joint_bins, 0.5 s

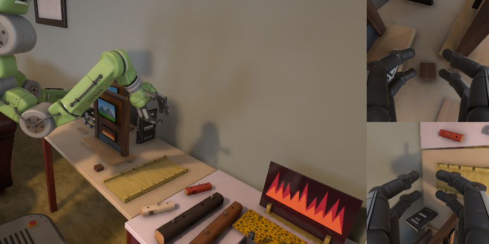R joints 43 -24 66 96 158 123 -73, 469 -439 337, 66 -14 -73, -74 -1 -67, 24, tips 18 -20 146, 18 20 147, -18 20 147, -18 -20 147. L joints 28 14 21 44 88 -103 22, 576 223 54, 36 -74 -57, -90 -43 0, 40, tips 19 29 146, 18 -27 145, -18 -27 146, -18 27 146. Torso joints 637. Base. Camera -99 -1047 627, 71 61 -35, 68 -72 11

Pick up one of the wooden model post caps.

128 128 128 128 128 128 128 49 128 128 128 128 128 128 128 128 128 128 128 128 122 143 110 113 121 148 106 96 128 129 129 128 126 129 128 126 129 128 130 129 128 128 128 128
